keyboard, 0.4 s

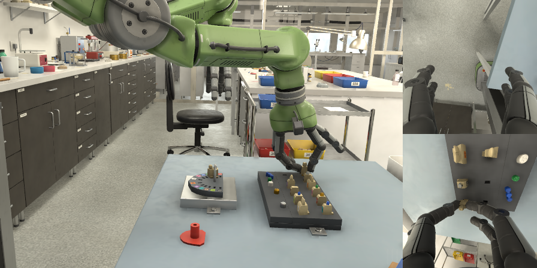R 215 257 803, 20 96 18, -98 20 7, 9, tips 18 -24 147, 18 0 140, -18 8 146, -18 -99 132. L 50 141 1097, 0 100 0, 9 0 -100, 126, tips 18 74 147, 18 -74 147, -18 -74 147, -18 74 147. Base. Camera 298, 1 24 97, 100 -2 0

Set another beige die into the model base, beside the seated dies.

R> a13 r47 s2 e9 l1 x9
